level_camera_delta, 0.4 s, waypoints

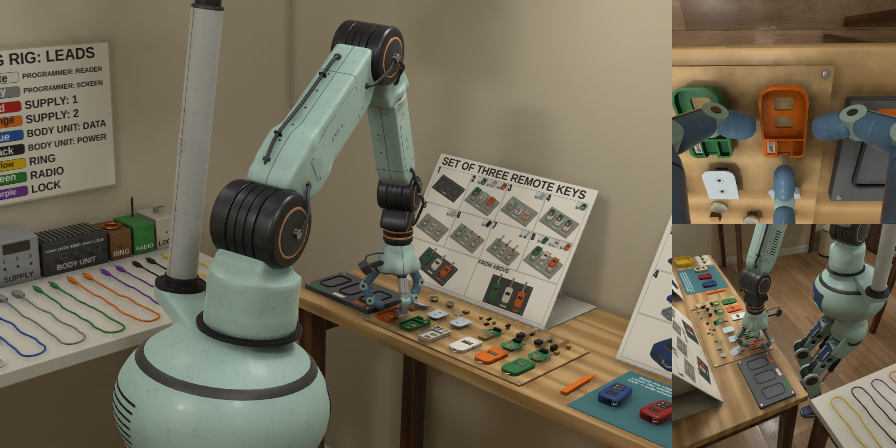R 133 757 1835, 0 100 0, -21 0 98, 47, tips 0 -32 133, 27 16 132, -27 16 132. Base. Camera 770, 0 30 95, 100 -2 0

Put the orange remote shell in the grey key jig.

R500506500500500500499t500501500i500500500m500500500 B500500500
